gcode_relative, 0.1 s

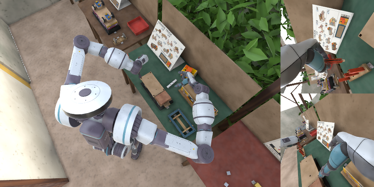R 568 -397 239, 0 76 -64, 100 0 0, 79, tips 21 -10 153, 22 125 154, 8 54 93. L 706 -10 208, 51 58 -64, -78 63 -5, 1, tips 21 -44 152, 24 -74 154, 9 -55 79. Base. Camera -184 -426 1574, 37 20 -91, 30 -95 -9

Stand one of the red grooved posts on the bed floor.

T1 G91 G1 X0.0 Y0.0 Z0.0 A0.0 B0.0 C0.0 S79.7
T2 G91 G1 X-8.8 Y-21.2 Z-5.3 A0.0 B0.0 C0.0 S0.3
